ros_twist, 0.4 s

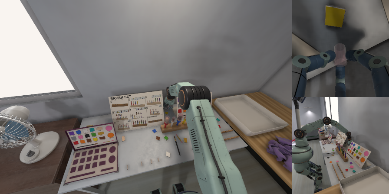R 657 -155 20, 24 -13 -96, 91 38 17, 21, tips 0 -18 147, 16 10 147, -16 9 147. Base. Camera 56 193 730, 73 -15 -67, -20 -98 0

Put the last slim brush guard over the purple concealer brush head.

twist: {linear: {x: 0.000, y: 0.000, z: 0.000}, angular: {x: 0.00, y: 0.00, z: 0.00}}
gripper: {position: 0.003}
thumb: {thumb_x: 0.000, thumb_y: 0.018, thumb_z: -0.011}
index: {index_x: -0.025, index_y: -0.014, index_z: -0.018}
middle: {middle_x: 0.027, middle_y: -0.014, middle_z: -0.018}
cmd_vel: {linear: {x: 0.000, y: 0.000}, angular: {z: 0.000}}
